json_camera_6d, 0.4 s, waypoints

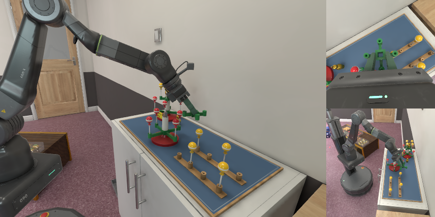R 115 5 650, 61 74 30, 9 31 -95, 27. Base. Camera 378, 2 -95 -32
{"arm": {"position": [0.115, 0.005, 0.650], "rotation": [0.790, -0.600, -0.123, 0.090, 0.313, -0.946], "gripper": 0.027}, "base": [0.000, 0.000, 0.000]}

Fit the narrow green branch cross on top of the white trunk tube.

{"arm": {"position": [0.028, -0.023, 0.672], "rotation": [0.703, -0.692, 0.161, 0.475, 0.289, -0.831], "gripper": 0.020}, "base": [0.000, 0.000, 0.000]}
